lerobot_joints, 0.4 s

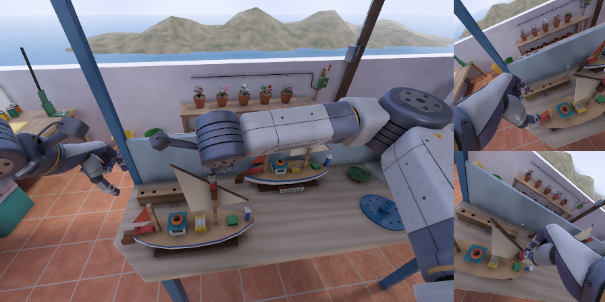R joints 102 25 -89 122 66 -96 106, 469 -19 294, 2 8 -100, 98 -17 0, 0, tips 15 43 125, 16 53 126, 7 43 72, -10 40 64, -21 39 58. L joints 65 64 -41 132 71 -85 69, 468 201 326, 3 -32 -95, -100 -5 -1, 40, tips 15 -9 124, 15 -84 125, 6 -43 74, -10 -40 66, -21 -39 60. Torso joints 767. Base. Camera 135 -11 641, 78 -11 -61, -13 -99 0
{"right_j1.pos": 101.9, "right_j2.pos": 25.2, "right_j3.pos": -88.5, "right_j4.pos": 121.8, "right_j5.pos": 65.7, "right_j6.pos": -96.1, "right_j7.pos": 106.3, "right_grip.pos": 0, "right_thumb_x.pos": 15.0, "right_thumb_y.pos": 43.2, "right_thumb_z.pos": 124.5, "right_index_x.pos": 16.3, "right_index_y.pos": 53.3, "right_index_z.pos": 125.7, "right_middle_x.pos": 6.6, "right_middle_y.pos": 43.2, "right_middle_z.pos": 71.6, "right_ring_x.pos": -10.0, "right_ring_y.pos": 40.1, "right_ring_z.pos": 63.8, "right_little_x.pos": -21.1, "right_little_y.pos": 39.4, "right_little_z.pos": 58.1, "left_j1.pos": 64.5, "left_j2.pos": 64.1, "left_j3.pos": -41.5, "left_j4.pos": 132.1, "left_j5.pos": 70.7, "left_j6.pos": -84.9, "left_j7.pos": 69.2, "left_grip.pos": 41, "left_thumb_x.pos": 14.8, "left_thumb_y.pos": -9.2, "left_thumb_z.pos": 124.3, "left_index_x.pos": 15.0, "left_index_y.pos": -84.1, "left_index_z.pos": 125.2, "left_middle_x.pos": 6.0, "left_middle_y.pos": -43.3, "left_middle_z.pos": 74.0, "left_ring_x.pos": -9.7, "left_ring_y.pos": -39.9, "left_ring_z.pos": 66.0, "left_little_x.pos": -21.3, "left_little_y.pos": -38.9, "left_little_z.pos": 59.6, "t1.pos": 766.9, "forward.pos": 0.0, "left.pos": 0.0, "turn_left.pos": 0.0}

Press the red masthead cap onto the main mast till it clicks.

{"right_j1.pos": 100.4, "right_j2.pos": 25.3, "right_j3.pos": -90.1, "right_j4.pos": 121.7, "right_j5.pos": 63.7, "right_j6.pos": -95.1, "right_j7.pos": 106.6, "right_grip.pos": 0, "right_thumb_x.pos": 18.6, "right_thumb_y.pos": 72.8, "right_thumb_z.pos": 110.4, "right_index_x.pos": 22.3, "right_index_y.pos": 25.1, "right_index_z.pos": 110.6, "right_middle_x.pos": 6.6, "right_middle_y.pos": 43.2, "right_middle_z.pos": 67.8, "right_ring_x.pos": -9.9, "right_ring_y.pos": 40.0, "right_ring_z.pos": 59.1, "right_little_x.pos": -21.0, "right_little_y.pos": 39.5, "right_little_z.pos": 55.2, "left_j1.pos": 64.5, "left_j2.pos": 63.8, "left_j3.pos": -41.7, "left_j4.pos": 131.7, "left_j5.pos": 70.5, "left_j6.pos": -84.9, "left_j7.pos": 68.9, "left_grip.pos": 41, "left_thumb_x.pos": 14.6, "left_thumb_y.pos": -9.2, "left_thumb_z.pos": 124.3, "left_index_x.pos": 14.8, "left_index_y.pos": -84.9, "left_index_z.pos": 125.2, "left_middle_x.pos": 5.8, "left_middle_y.pos": -43.4, "left_middle_z.pos": 73.7, "left_ring_x.pos": -9.9, "left_ring_y.pos": -39.9, "left_ring_z.pos": 65.5, "left_little_x.pos": -20.8, "left_little_y.pos": -38.2, "left_little_z.pos": 59.5, "t1.pos": 766.5, "forward.pos": 0.0, "left.pos": -0.1, "turn_left.pos": 0.0}
